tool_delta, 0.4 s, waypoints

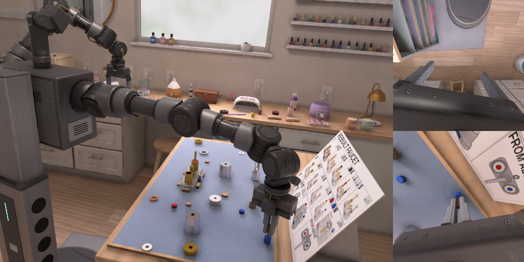R 240 562 712, 0 100 0, 79 0 -61, 7. L -370 400 1530, 0 100 0, -90 0 45, 110. Base. Camera 619, 2 36 93, 100 -6 0

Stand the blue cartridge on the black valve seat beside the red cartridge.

R529363452500500500493 L500500500 B500500500
